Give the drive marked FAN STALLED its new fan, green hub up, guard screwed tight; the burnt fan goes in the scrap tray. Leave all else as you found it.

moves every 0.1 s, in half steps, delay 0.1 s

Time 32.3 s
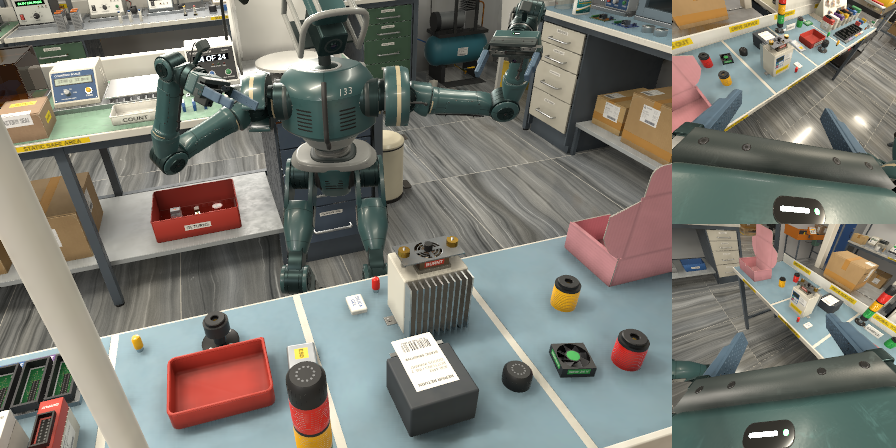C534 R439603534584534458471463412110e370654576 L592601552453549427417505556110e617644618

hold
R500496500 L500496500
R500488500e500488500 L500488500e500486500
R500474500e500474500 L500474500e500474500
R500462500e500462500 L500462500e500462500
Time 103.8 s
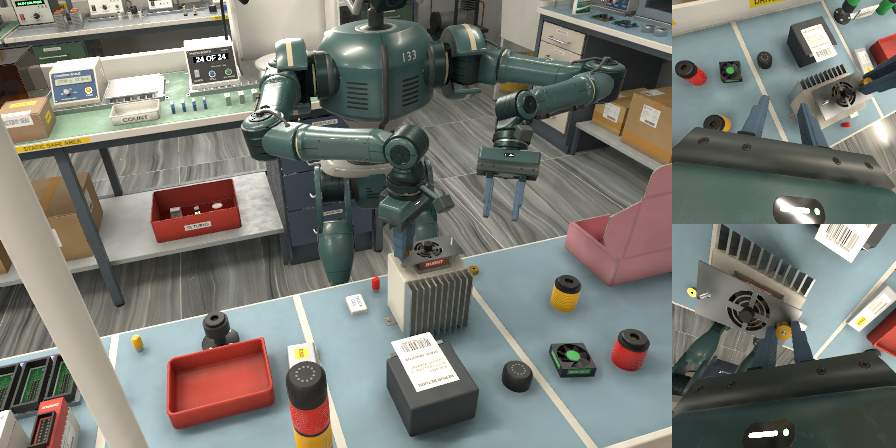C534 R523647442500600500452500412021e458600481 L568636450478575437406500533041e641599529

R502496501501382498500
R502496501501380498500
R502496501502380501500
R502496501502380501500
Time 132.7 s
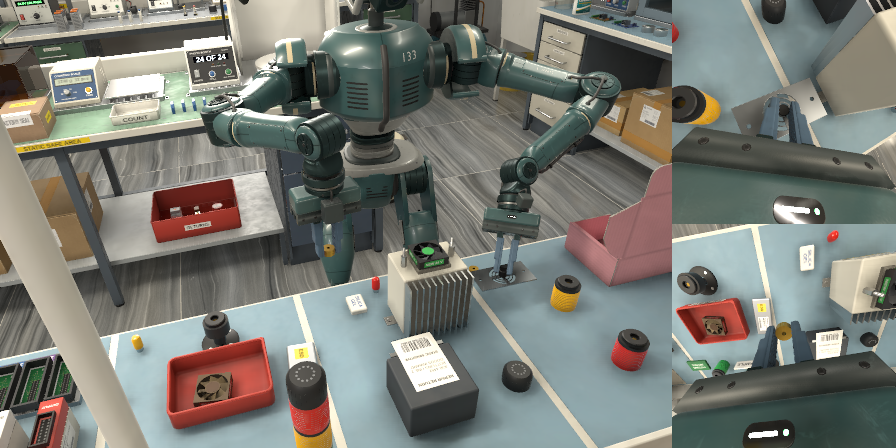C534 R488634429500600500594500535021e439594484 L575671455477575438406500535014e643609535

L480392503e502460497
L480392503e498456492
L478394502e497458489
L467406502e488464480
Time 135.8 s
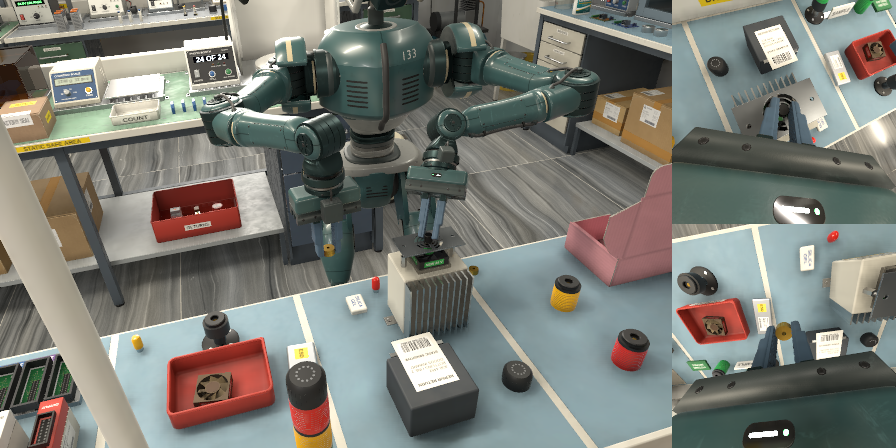C534 R488634429500600500594500535021e439593484 L534642444478575438406500534014e616596505

L500508500
hold
hold
hold
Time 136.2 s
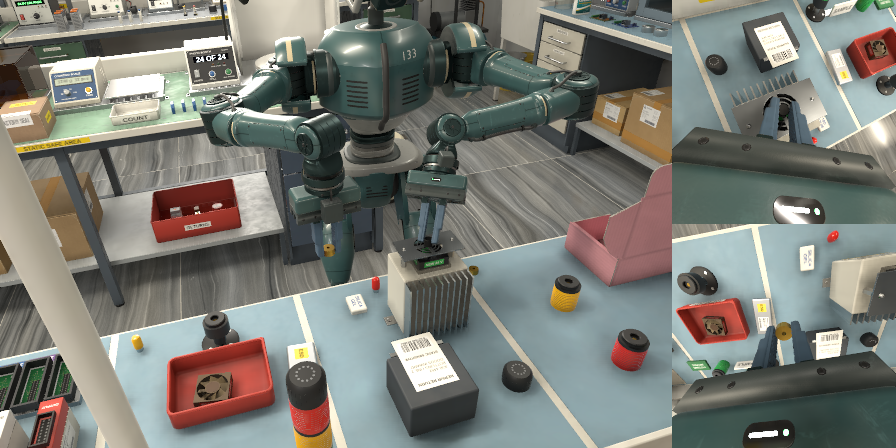C534 R488634429500600500594500535021e439593484 L534644444478575438406500534014e616597505

L500506500
L500512500
L500516500
L500514500500500500518
L500508500
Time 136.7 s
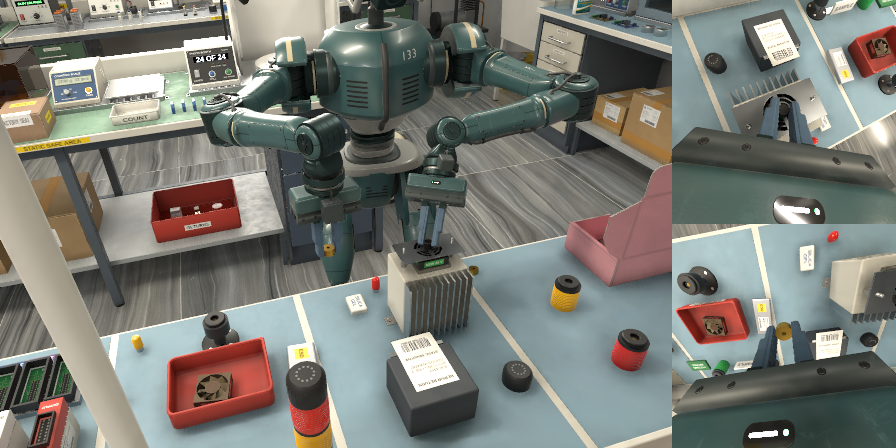C534 R488634429500600500594500535021e439593484 L534646444478575438406500534014e616599505

hold
hold
hold
hold
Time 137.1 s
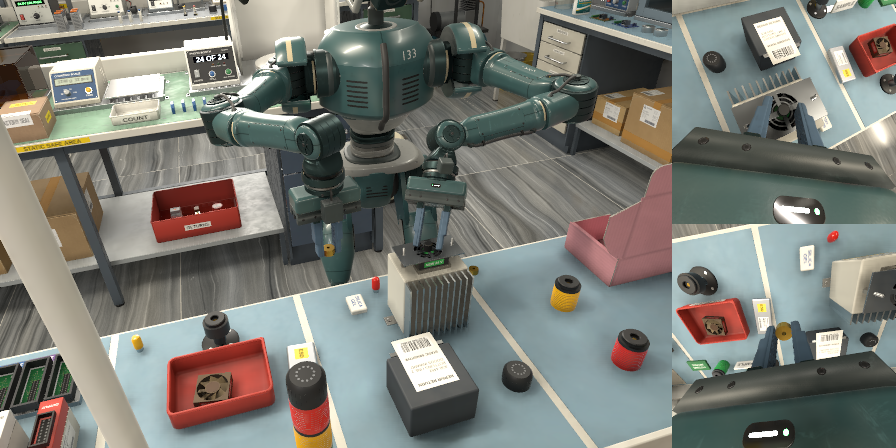C534 R488634429500600500594500535021e439593484 L534647444478575438406500534032e616599505

R513500505500496500500 L501492503e500490500
R530500512500492500500 L503482506500498500500
R554500522500486500500 L509472512503494504500
R574500528500482500500 L518468521508490507508
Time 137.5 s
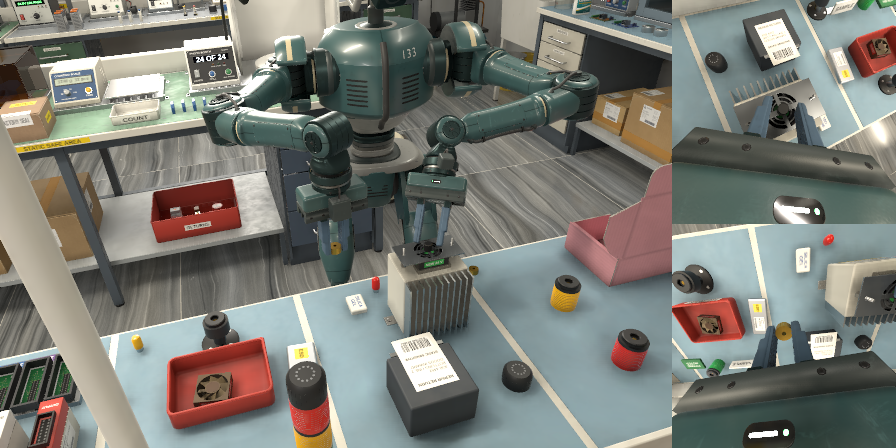C534 R492634430500600500592500539021e440593484 L534645445478575438405500533032e616598505

R589498534500478500500 L535470536517476514500
R597498536501478498500 L550480549528460523500
R592498536501478498500 L564496561537444528500
R581500532500480500500 L572514568542432531500e544502536
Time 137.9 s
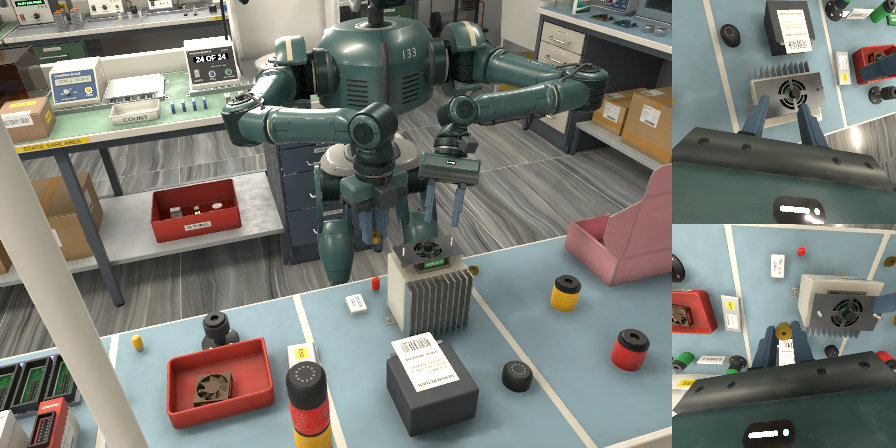C534 R511634438500600500585500553021e450593481 L543640454481582445402484509040e622596509

R559500522500486500500 L566534562543426529500e540508534
R538500514500490500500 L556554555544422525500
R518498505 L546576544542420519500
R506500501 L538590538540420515500
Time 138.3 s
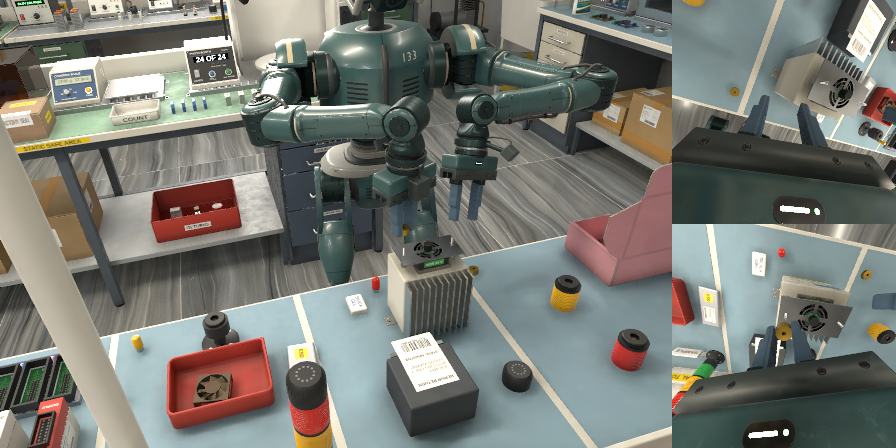C534 R523634442500600500579500561021e459594481 L556648466489593465419471450040e630598516

L536598534537418512500
L531598534535416508500
L531592531531420502500
L525580528528430500500e494532503
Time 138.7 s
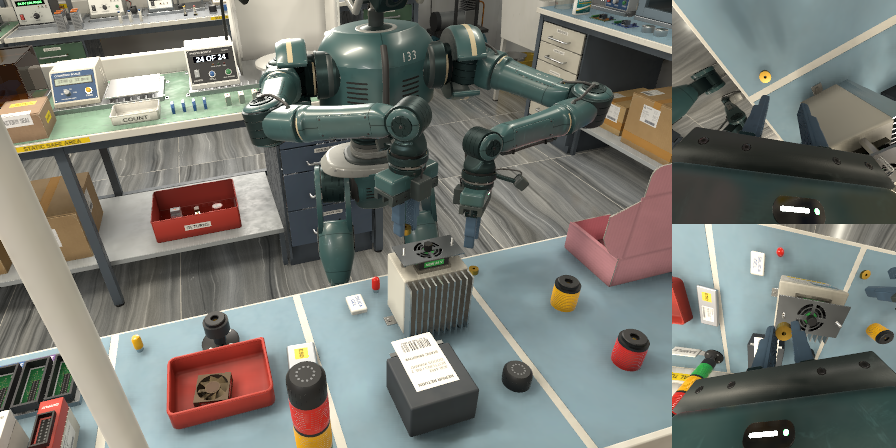C534 R523634442500600500579500561021e460593481 L563669474496599487466486407040e631608518

L519558520520450497500e495520502
L512536511511468497500
L508518507505484498500
R500498500 L503506504503494499500
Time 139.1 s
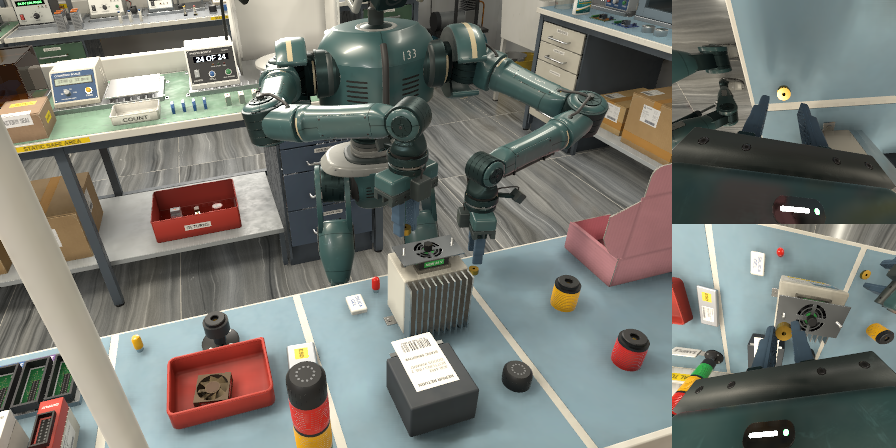C534 R523634442500600500579500561021e460593481 L567680478500600499499499400040e630614518

hold
hold
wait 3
R500512500500490500500 L499514497500500500492
R499526502500478500500 L500532496
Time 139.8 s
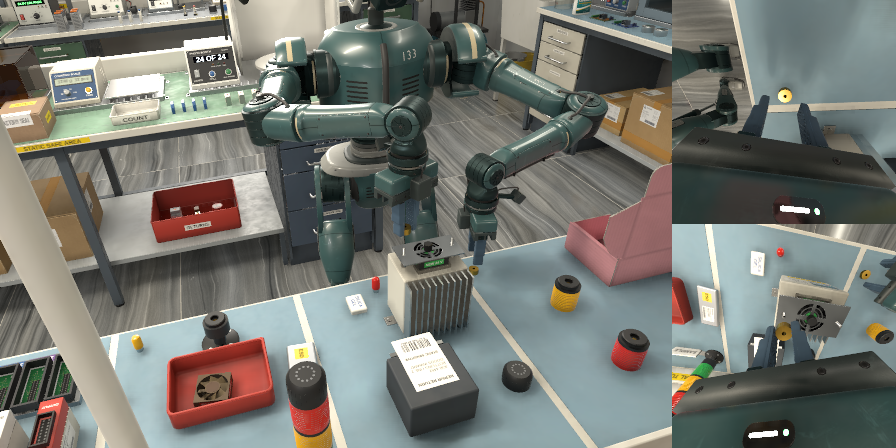C534 R523634442500600500579500561021e460593481 L567680478500600500500500400040e630614518

R499536502500472500500 L501542498
R500538500500472500500 L501540498
R499532502500482500500 L501530498
R500524500 L500520500499500502467
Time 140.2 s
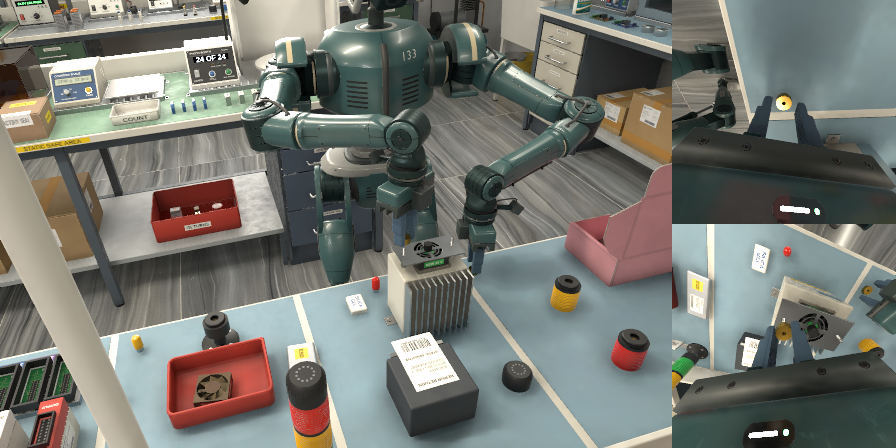C534 R523641442500600500567500574021e459596481 L567688478500600500500500400032e628617518

R500520500
R500520500
R500518500
R500512500
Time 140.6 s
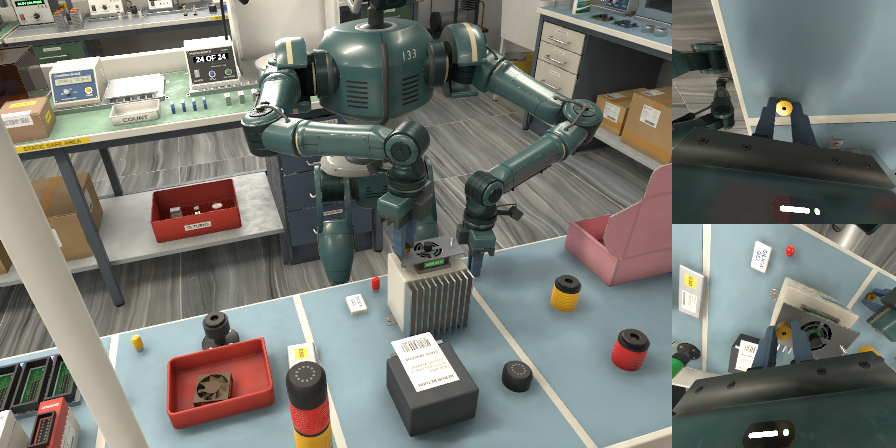C534 R523646443500600500565500576021e459599481 L567690478499600500500500400021e628619519

hold
R500508500
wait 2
R500506500500550500500 L501494498
R500506500500598500500 L502482497
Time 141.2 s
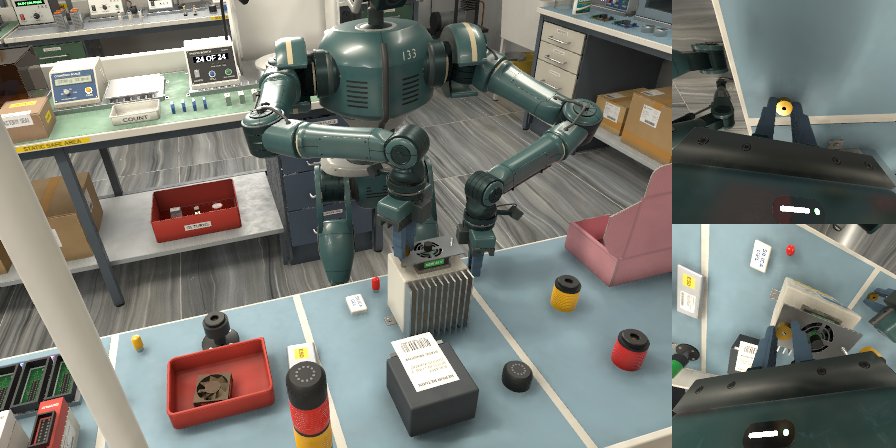C534 R523647442500600500565500576021e459599481 L567690478499600500500500400021e628619519

R500506500500620500500 L505464491500496500500
R500506500500622500500 L510446487500492500500
R500506500500622500500 L516430477500488500500
R500506500500622500500 L521422471500484500500
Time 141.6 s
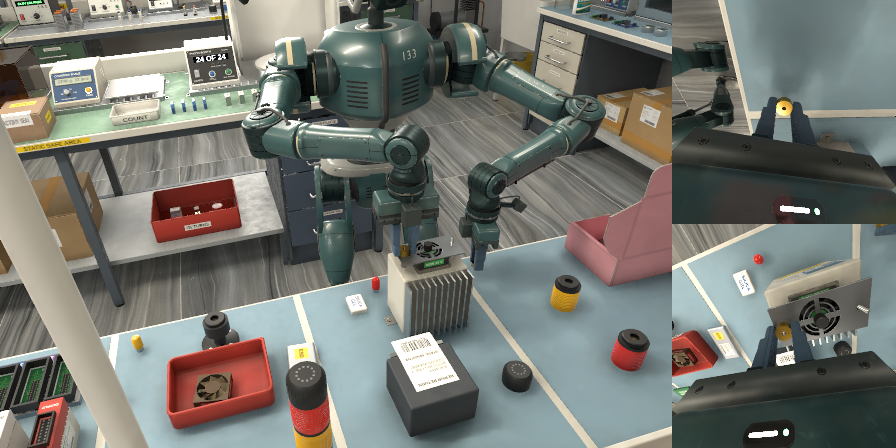C534 R523647442500600500600500507021e459600481 L568683476499600500503500400021e630616519

R499506502499624502500 L524416465500482500500e507456495
R499506502499624502500 L526414462500480500500
R499506502500622500500 L526416462501480498500
R499506502500622500500 L528416463501480498500
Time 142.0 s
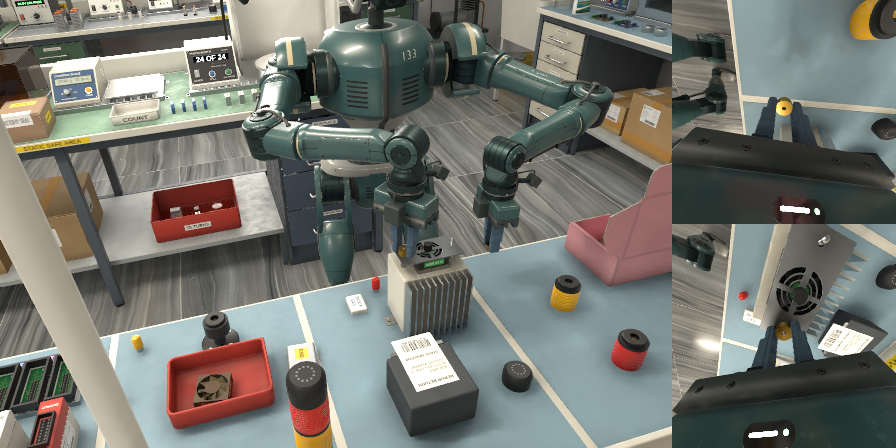C534 R523647442500600500568500427021e459601481 L573666469499600500516500401021e631607518

R499506502500622500500 L528414463500480500500
R499506502500622500500 L528416463500480500500
R499506502499624502500 L525422464500480500500
R499506502499624502500 L522430469500482500500
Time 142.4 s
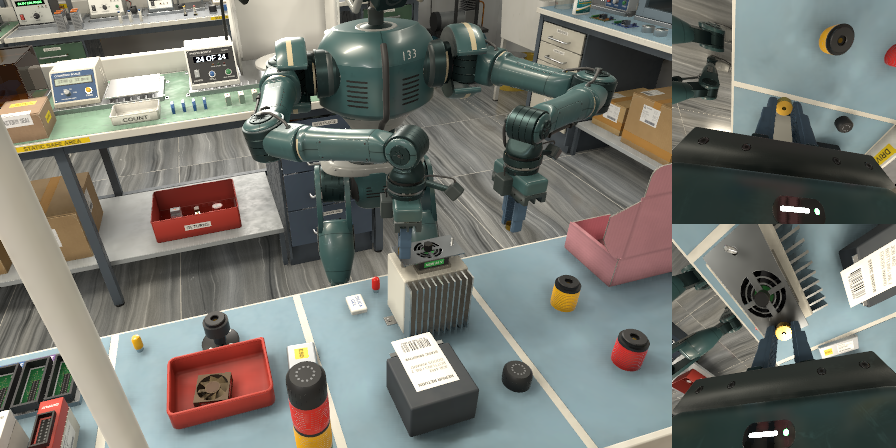C534 R523647442501600500486500401021e459602481 L579647461500600500531500405021e630600516

R499504502500622500500 L516448477500488500500
R499504502500622500500 L511468485498494499500
R499504502500622500500e502516501 L505484491498496499500
R499504502502622501500
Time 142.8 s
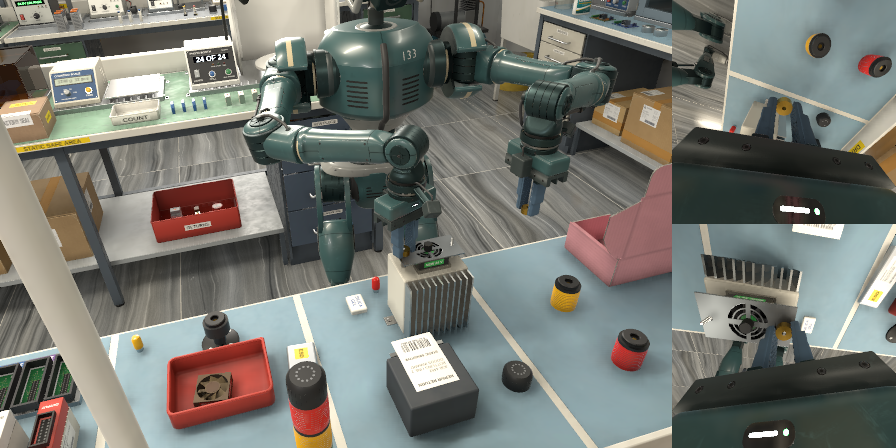C534 R523647442501600500414500450021e459603481 L583636456500600500540500408021e629595514

R499504502502624501500 L500500500
R499504502500622500500
R499504502499622502500
R499504502502622501500
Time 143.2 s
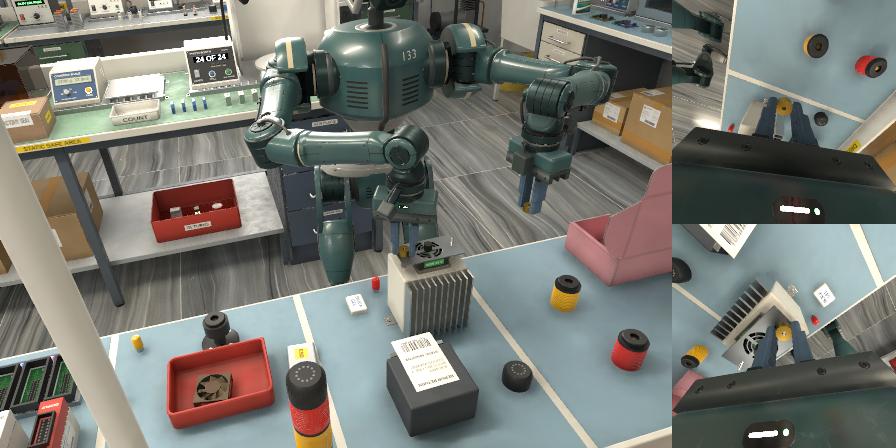C534 R523647442501600500407501536021e459605481 L583635455500600499541499409021e629594514

R501504503502624501500
R501504503502624501500
R501504503500624500500
R499504502500614500500
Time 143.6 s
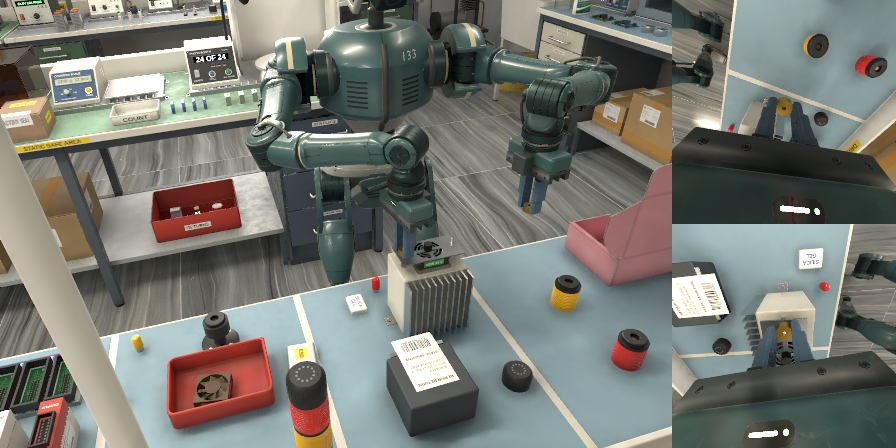C534 R523647442500600500470500595021e460607481 L583635455500600499540499409021e629594514

R499502502502572501500
R499504502502528501510
R501504503502506501507
R502502501
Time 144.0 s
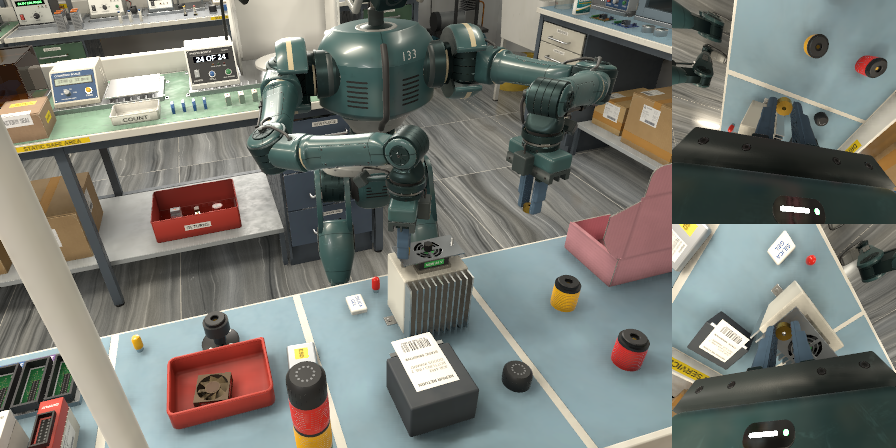C534 R523647442500600500523500597024e460608482 L583635455500600499541500409021e629594514

R500498500500500500500
R500498500
hold
hold
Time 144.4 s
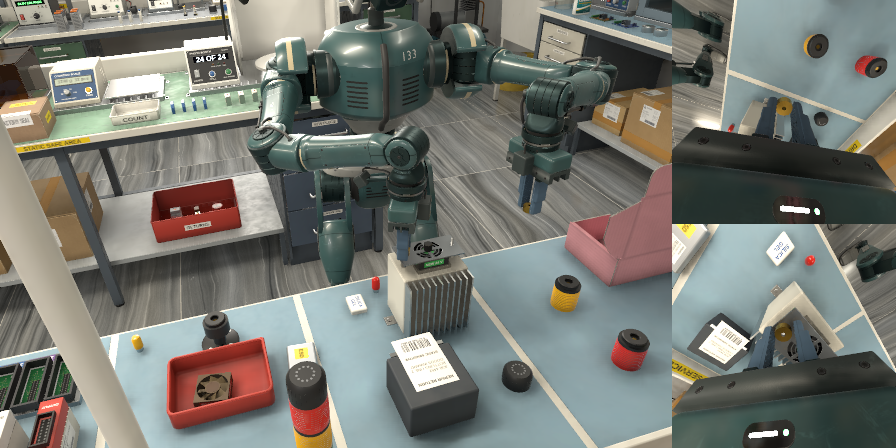C534 R523647443500600500524500597028e460608482 L583635455500600499541500409021e629594514

R500500500500450500500
R500500500500400500500
R500500500500382500500
R500498500501380498500
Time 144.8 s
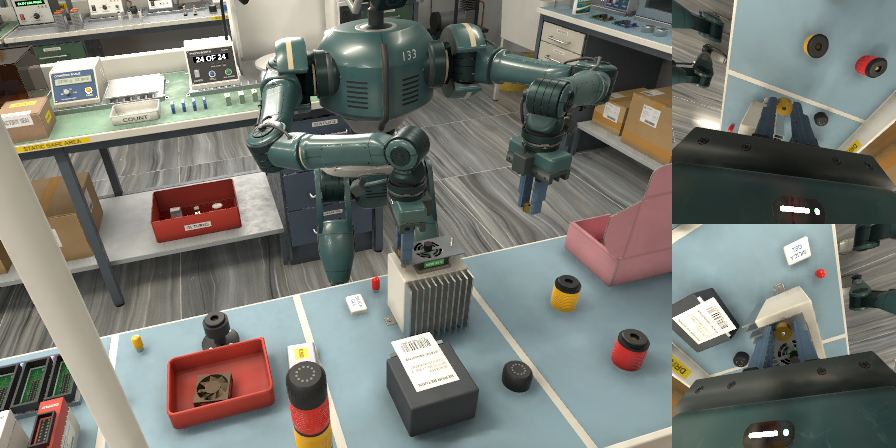C534 R523647443500600500478500597028e460607481 L583635455500600499540500409021e629594514

R500500500501378498500
R499500497500378500500
R498500499500380500500
R500498500500380500500
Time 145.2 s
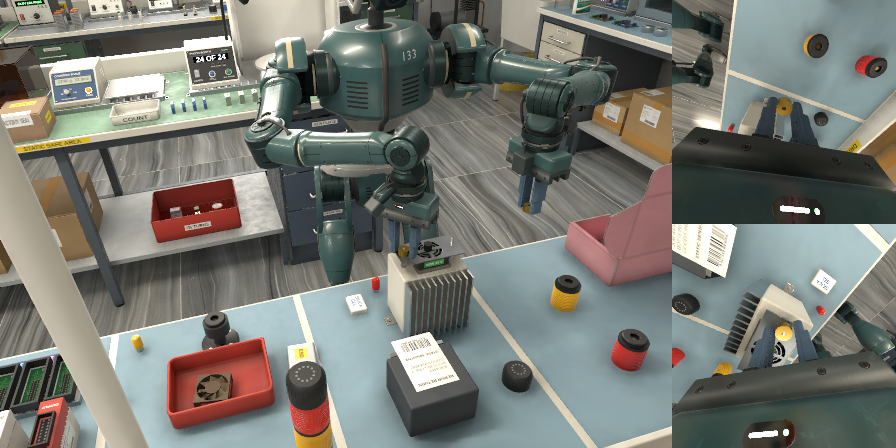C534 R523647442500600500410500544028e460605481 L583635455500600499540500409021e629594514

R500500500500380500500e497498501
R500500500500380500500
R500500500501380498500
R500498500501378498500
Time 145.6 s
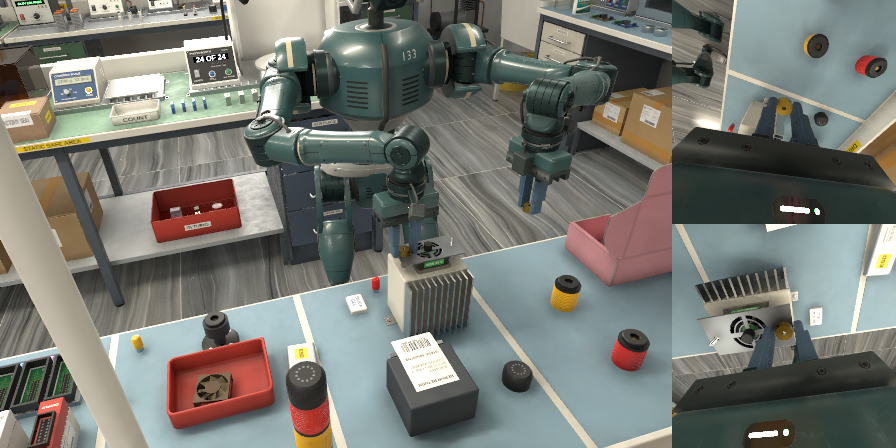C534 R523647443500600500409500458028e459604481 L583635455500600499540500409021e629594514

R500498500500378500500
R500500500500380500500
R500500500500380500500
R500500500500380500500
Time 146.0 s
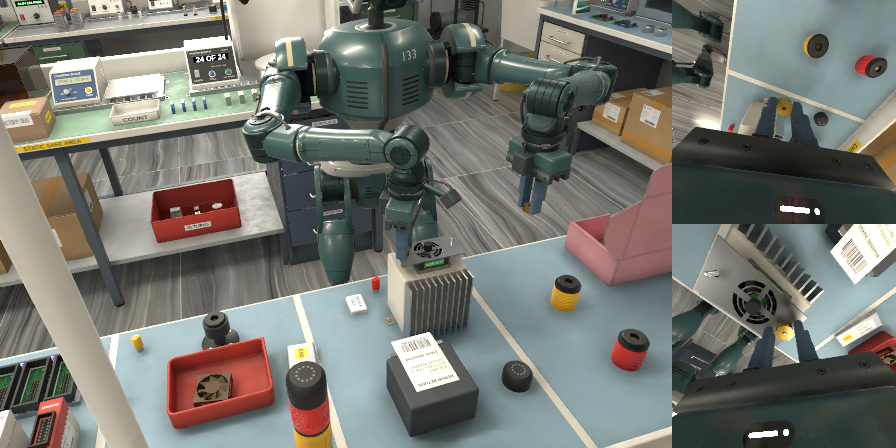C534 R523647443500600500476500403028e459602481 L583635455500600499540500409021e629594514

R500500500502378501500
R500500500502380501500
R500498500501380498500
R500500500501380498500
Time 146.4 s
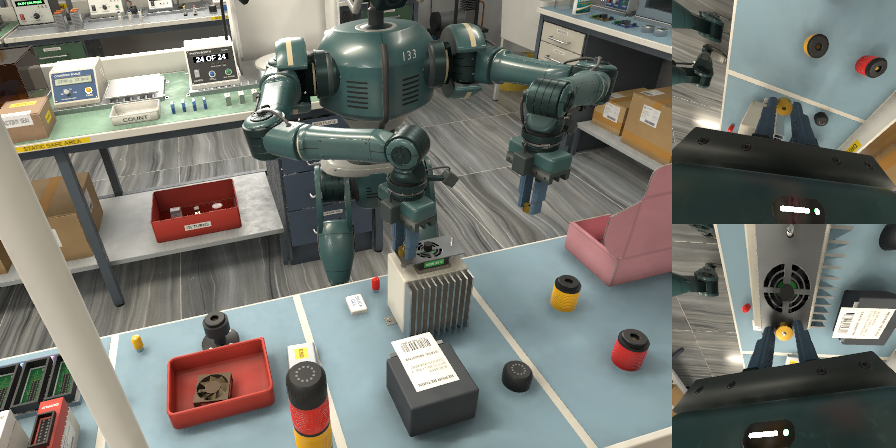C534 R523647443500600500561500421028e459600481 L583635455500600499540500409021e629594514

R500500500500378500500
R500500500500378500500
R500498500500380500500
R500500500502380501500
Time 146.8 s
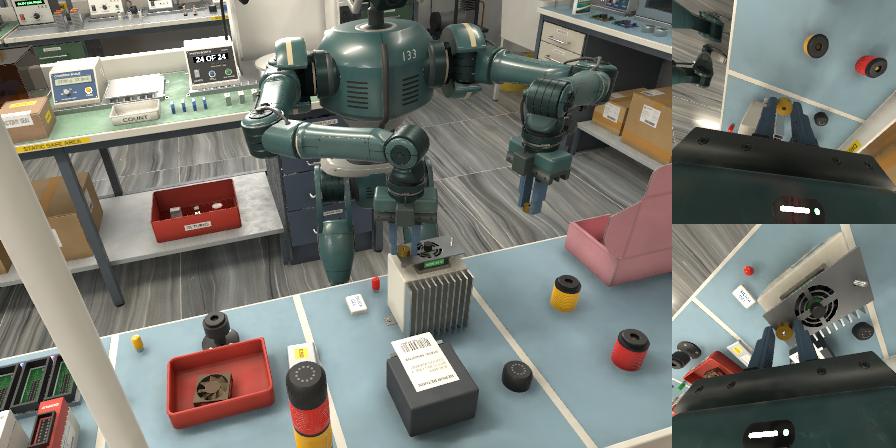C534 R523647442500600500600500498028e458599481 L583635455500600499540500409021e629594514

R500500500502378501500
R500500500501386498472
R500498500501430498500
R500500500500474500500
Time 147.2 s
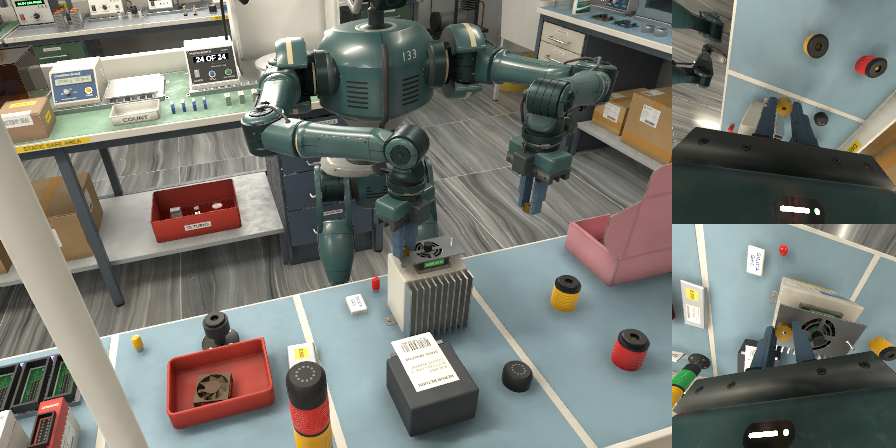C534 R523647442501600500569499572022e458598481 L583635455500600499540500409021e629594514

hold
hold
hold
R500500500500550500500e503506499
R500500500499600502500
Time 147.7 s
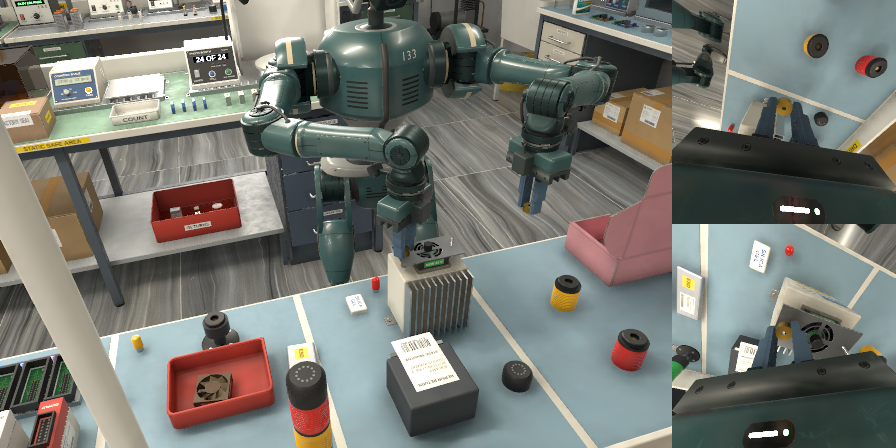C534 R523647442500600500566500575021e458598481 L583635455500600499540500409021e629594514

R500500500499620502500
R500500500499620502500
R500500500499620502500
R500500500499620502500
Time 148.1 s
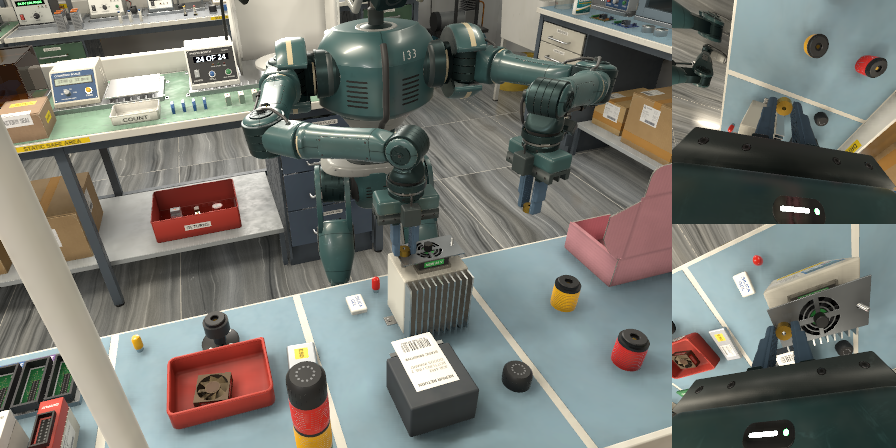C534 R523647442500600500600500505021e459599481 L583635455500600499540500409021e629594514

R500500500499622502500
R500500500499622502500
R500500500499620502500
R500500500499620502500
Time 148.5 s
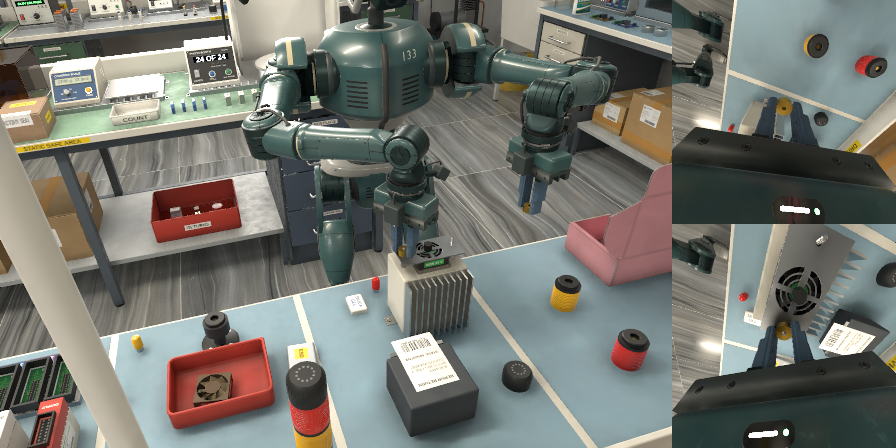C534 R523647442500600500566500425021e459600481 L583635455500600499540500409021e629594514

R500500500499622502500e504512500
R500500500500620500500
R499500502500620500500
R499500502500622500500
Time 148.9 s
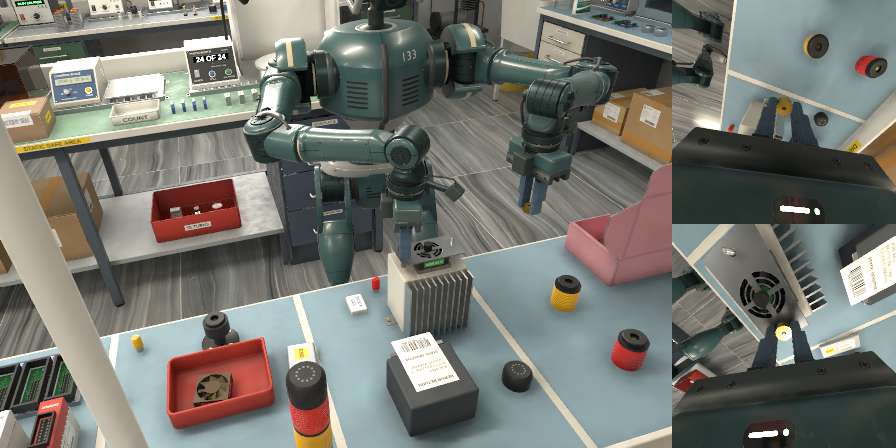C534 R523647442500600500484500401021e459602481 L583635455500600499541500409021e629595514

R499500502499622502500
R499500502499622502500
R499500502499620502500
R499500502499620502500
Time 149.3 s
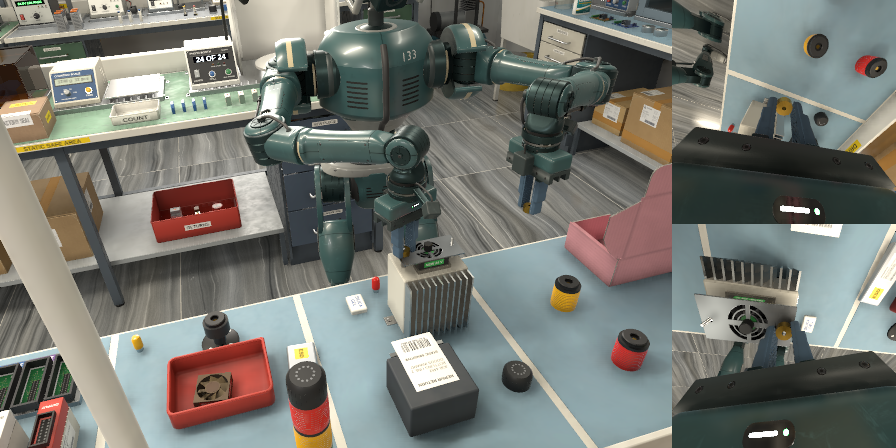C534 R523647442500600500413500451021e459603481 L583635455500600499541500409021e629595514

R499500502499622502500
R499500502499622502500
R499500502499620502500
R499500502499620502500
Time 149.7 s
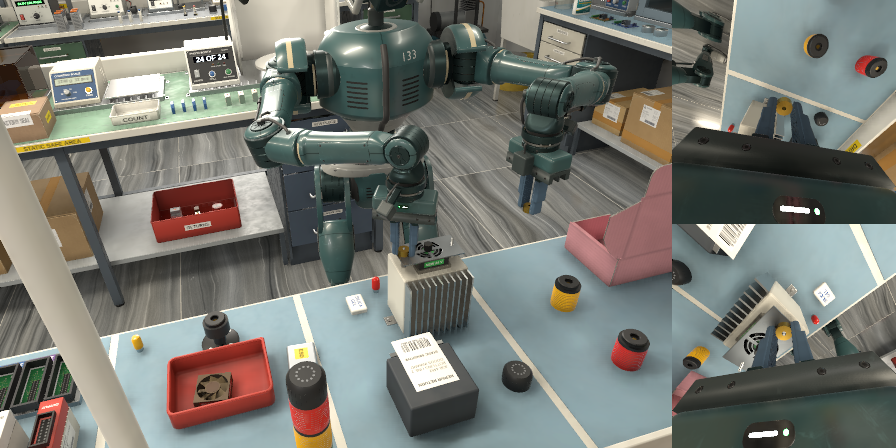C534 R523647442501600500407501538021e459605481 L583635455500600499540500409021e629595514

R499500502500622500500
R501500503502620501500
R502500501502620501500
R502500501500614500500e508516502
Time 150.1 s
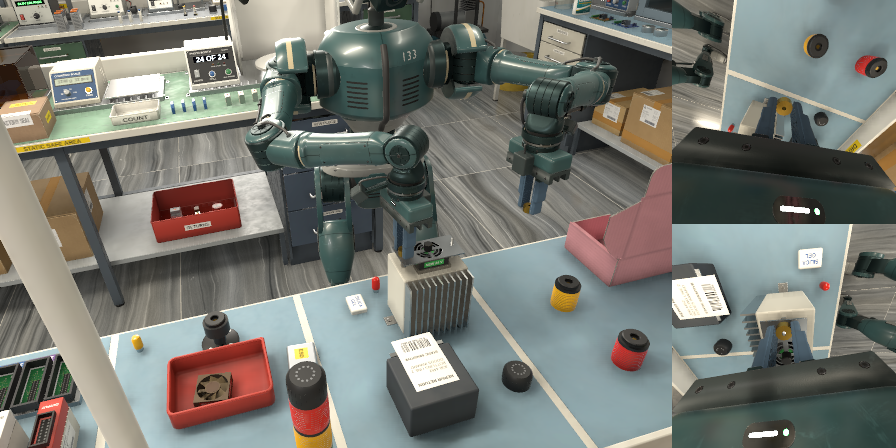C534 R523647442500600500471500596021e460606481 L583635455500600499540500409021e629595514

R500500500500572500500
R500500500500526500510
R500500500500504500508
hold
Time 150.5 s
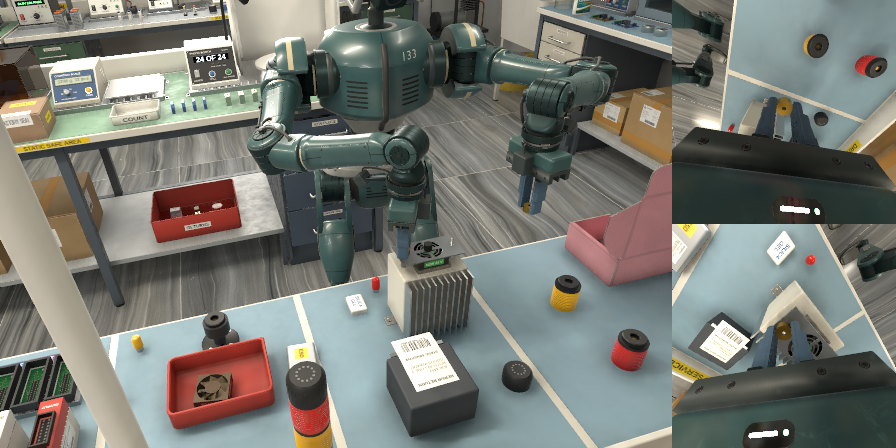C534 R523647442500600500524500597024e461609482 L583635455500600499540500409021e629594514

hold
hold
hold
R500500500500450500500
R500500500500400500500
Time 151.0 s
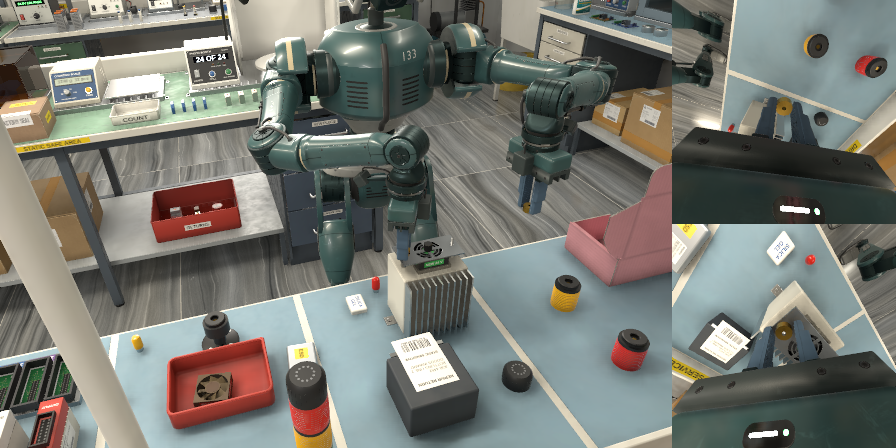C534 R523647442500600500521500598029e461609482 L583635455500600499540500409021e629594514

R500500500502380501500
R500500500502380501500
R500500500501380498500
R499500502501380498500
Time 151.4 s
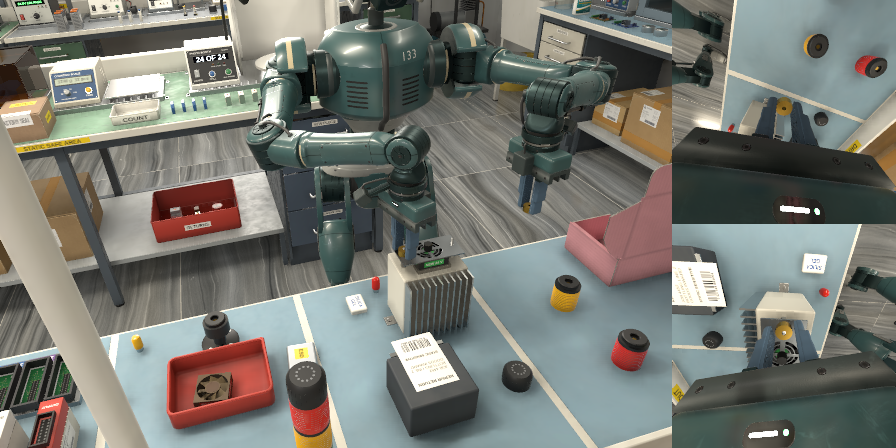C534 R523647442500600500438499579029e460606481 L583635455500600499541500409021e629594514

R500500500500380500500
R500500500500380500500
R500500500501378498500
R500500500501378498500
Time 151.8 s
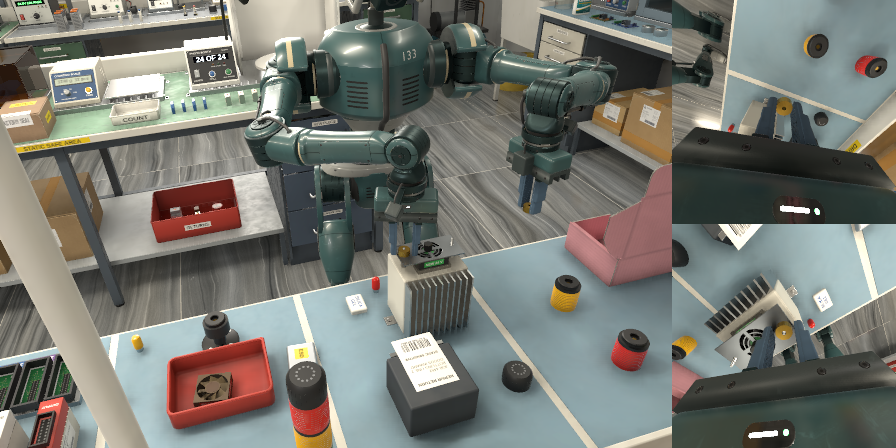C534 R523647443500600500400500501029e460604481 L583635455500600499541500409021e629594514

R500500500500380500500
R500500500500380500500
R500500500500380500500
R500500500501380498500
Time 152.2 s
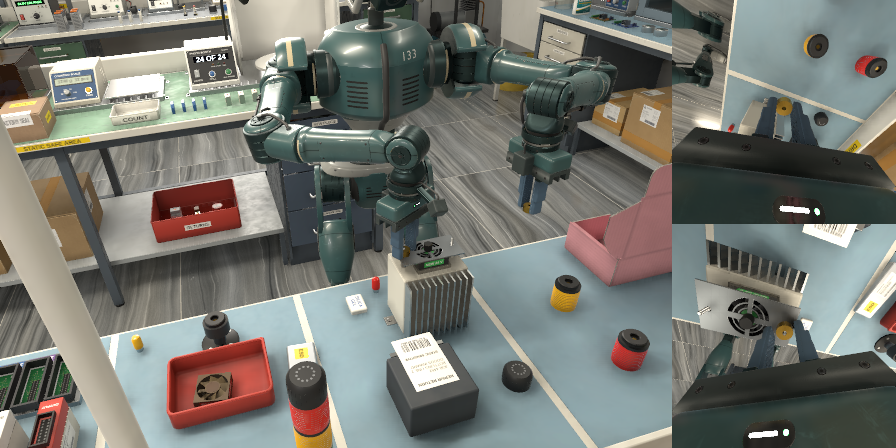C534 R523647443500600500437500423029e459602481 L583635455500600499541500409021e629594514

R500500500501380498500
R500500500500380500500
R500500500500378500500
R500498500502378501500e502502501
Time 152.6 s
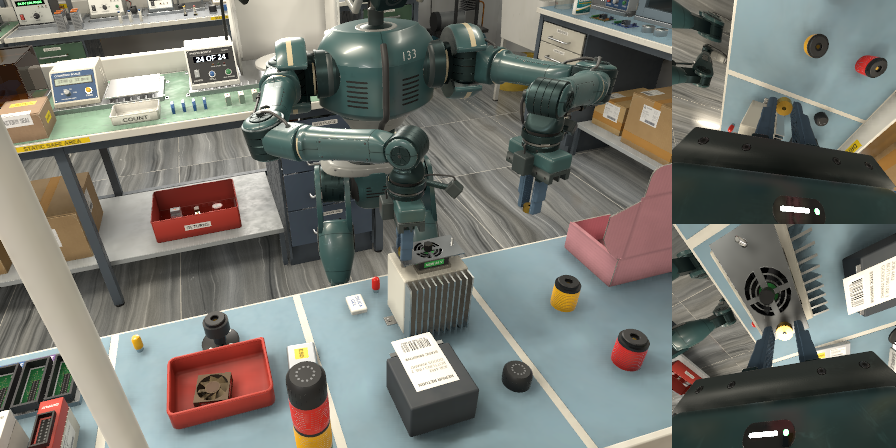C534 R523647443500600500520500402029e459601481 L583635455500600499540500409021e629594514

R500500500502378501500
R500500500501380498500
R500500500501380498500
R500500500500380500500
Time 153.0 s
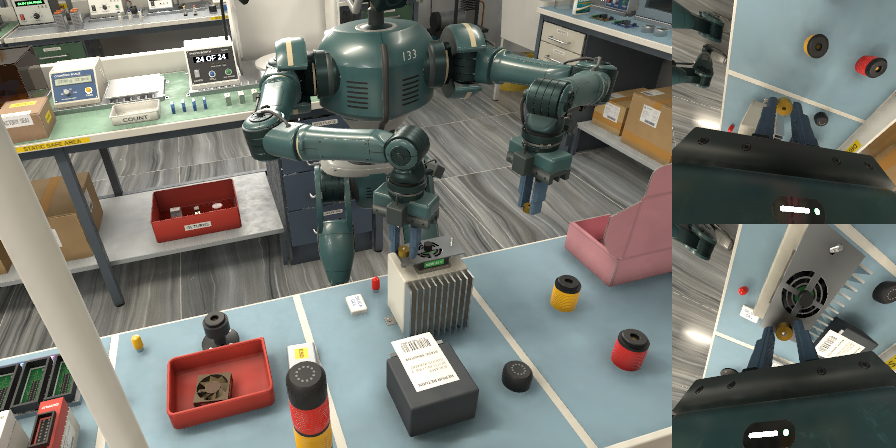C534 R523647443500600500589500454029e459601481 L583635455500600499540500409021e629594514

R500500500500380500500
R500500500500378500500
R500500500500378500500
R500500500502388501472
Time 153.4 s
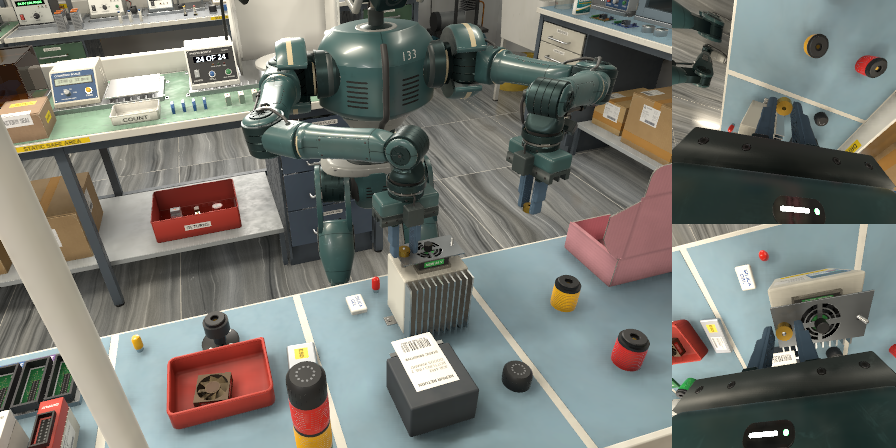C534 R523647443500600500591500541029e458599481 L583635455500600499540500409021e629594514

R500500500502430501500
R500500500500474500500
hold
hold
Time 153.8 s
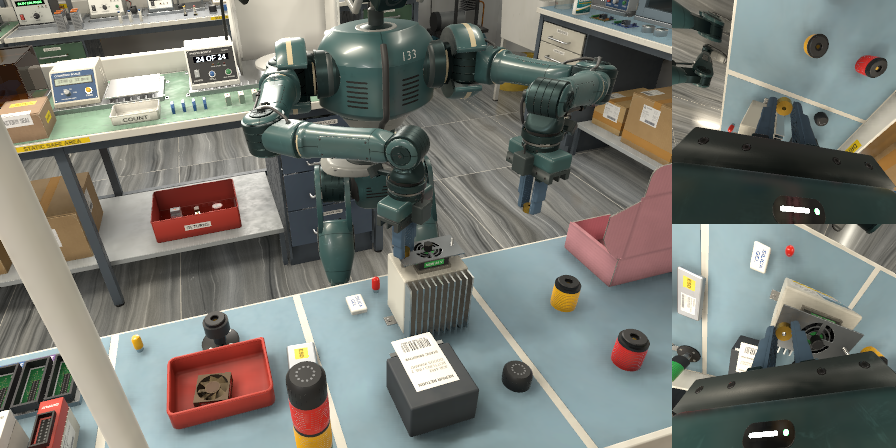C534 R523647442500600500566500575021e459599481 L583635455500600499540500409021e629594514

hold
R502500501500550500500
R502500501500600500500
R500500500500618500500
R500500500500620500500
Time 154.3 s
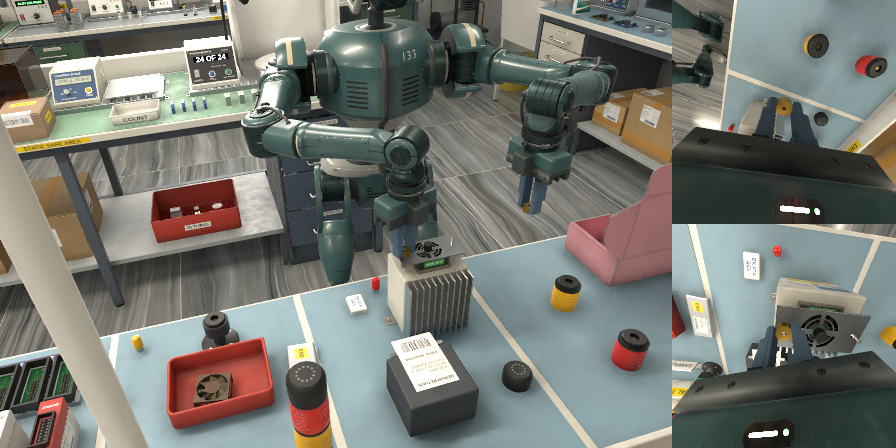C534 R523647443500600500588500548021e459599481 L583635455500600499540500409021e629594514

R500500500499622502500
R500500500499622502500
R500500500499620502500
R500500500499620502500
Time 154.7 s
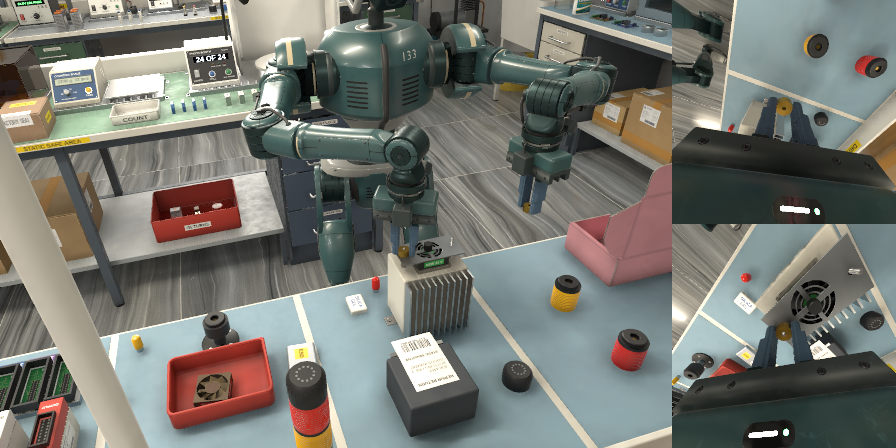C534 R523647443500600501592500462021e459600481 L583635455500600499540500409021e629594514

R500500500499620502500e502510501
R500500500499622502500
R499500502499622502500
R499500502499622502500
